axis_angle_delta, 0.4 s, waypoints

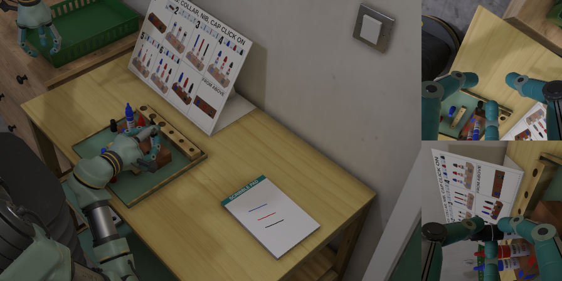R 512 20 122, 95 24 -20, -28 37 -89, 22, tips 0 -19 145, 15 9 145, -19 10 146. L 436 406 219, 0 0 -100, 51 86 0, 40, tips 0 28 147, 24 -14 146, -24 -14 147. Base. Camera -2 -765 1065, 47 51 -72, 74 -67 1

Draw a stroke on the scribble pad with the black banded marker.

right position: 0.0 -0.3 -2.3; rotation: 0.89 0.46 -0.01 1.2; gripper: 0.8; thumb: 0.0 0.2 0.0; index: -0.2 0.1 0.0; middle: 0.5 -0.5 -0.2
left gripper: 4.0; thumb: 0.0 0.0 0.0; index: 0.0 0.0 0.0; middle: 0.0 0.0 0.0
base: 0.0 0.0 0.0
